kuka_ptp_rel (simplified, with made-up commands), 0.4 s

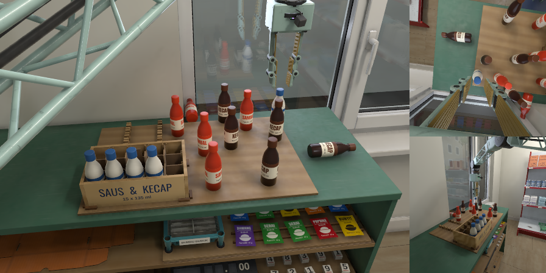R joints 34 68 44 0 67 -34, 919 -600 193, 0 0 -100, 0 100 0, 42. Torso joints 225. Base. Camera -77 -256 647, 83 -7 -55, -10 -99 -2

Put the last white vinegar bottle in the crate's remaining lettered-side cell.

PTP_REL {A1 -0.02, A2 1.53, A3 0.07, A4 0.01, A5 -1.56, A6 0.01}
